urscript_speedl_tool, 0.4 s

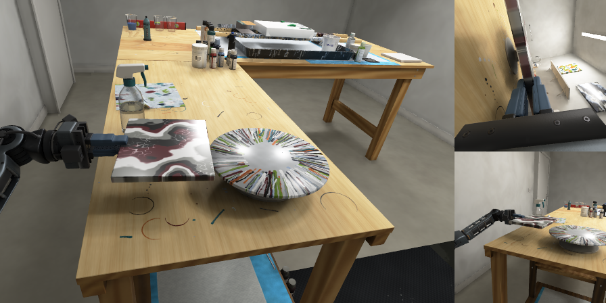R -206 360 562, 99 -2 14, -2 -100 0, 14. Camera 1315, 5 53 84, 100 -9 0

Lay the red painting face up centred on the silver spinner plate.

speedl(in_tool([0.017, -0.005, 0.213, 0.01, -0.13, 0.00]), a=5)
rq_move(255)
